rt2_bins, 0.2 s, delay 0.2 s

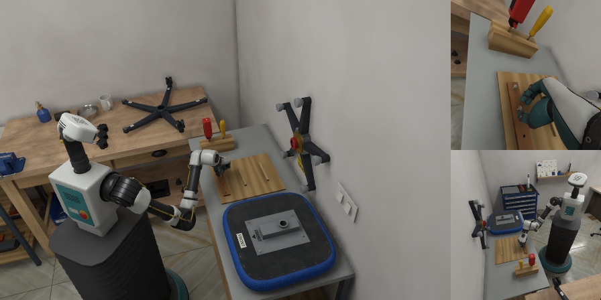R 525 -331 50, 0 0 -100, 100 0 0, 20, tips 15 29 125, 23 64 126, 7 65 126, -10 40 66, -21 39 59. Base. Camera -663 -1017 1337, 68 37 -64, 42 -90 -7

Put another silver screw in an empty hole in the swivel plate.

0 127 128 122 128 128 128 202 128 128 128 128 128 128 128 128 128 128 128 128 128 128 128 128 128 128
